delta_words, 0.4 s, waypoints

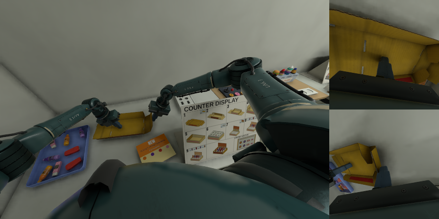R -67 520 408, -40 91 -6, 91 41 12, 0. L -275 559 381, 33 94 7, 93 -34 12, 0. Base. Head -24 47. Camera 573, 0 73 68, 100 0 0

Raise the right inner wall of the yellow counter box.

R left 1 down 39 away 1 tipaway 2 tipright 15 L down 11 near 1 tipaway 0 B500500500 E501500
